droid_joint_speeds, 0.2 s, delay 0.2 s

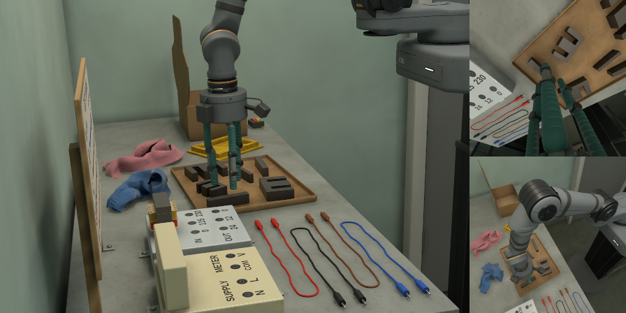R joints 4 -7 55 106 -6 22 -11, 579 10 64, -1 0 -100, 15 -99 0, 46. Torso joints 875. Camera 809 1336 537, -17 -94 -30, -98 20 -5

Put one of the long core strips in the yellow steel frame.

[-0.01, 0.00, 0.04, 0.01, 0.01, -0.05, 0.02, 0.64, 0.000]
